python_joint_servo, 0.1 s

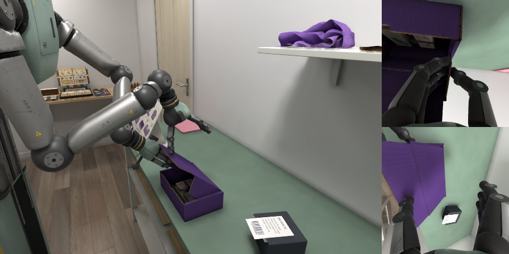R joints 7 -1 -13 114 -22 -97 23, 543 -107 249, 40 4 -91, 89 19 41, 126, tips 0 -76 145, 23 74 146, 0 74 147, -23 74 147. L joints 52 12 -114 94 9 -87 23, 489 -16 123, 75 11 -65, -18 98 -4, 0, tips 0 15 144, 23 2 146, 0 0 146, -23 -5 144. Torso joints 937. Base. Camera 338 -844 591, 26 90 -36, 96 -28 -1
right.servo_j([0.118, -0.021, -0.234, 1.983, -0.379, -1.692, 0.399])
right.gripper.move(0.126)
right.move_thumb(0.000, -0.076, 0.145)
right.move_index(0.023, 0.074, 0.146)
right.move_middle(0.000, 0.074, 0.147)
right.move_ring(-0.023, 0.074, 0.147)
left.servo_j([0.902, 0.217, -1.990, 1.642, 0.164, -1.527, 0.396])
left.gripper.move(0.000)
left.move_thumb(0.000, 0.015, 0.144)
left.move_index(0.023, 0.002, 0.146)
left.move_middle(0.000, 0.000, 0.146)
left.move_ring(-0.023, -0.005, 0.144)
torso.move(0.937)
base.move(0.000, 0.000, 0.000)

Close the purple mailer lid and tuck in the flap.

right.servo_j([0.109, -0.022, -0.233, 1.984, -0.378, -1.680, 0.399])
left.servo_j([0.900, 0.219, -1.984, 1.641, 0.161, -1.524, 0.391])
left.move_thumb(0.000, 0.002, 0.138)
left.move_index(0.023, 0.013, 0.139)
left.move_middle(0.000, 0.008, 0.142)
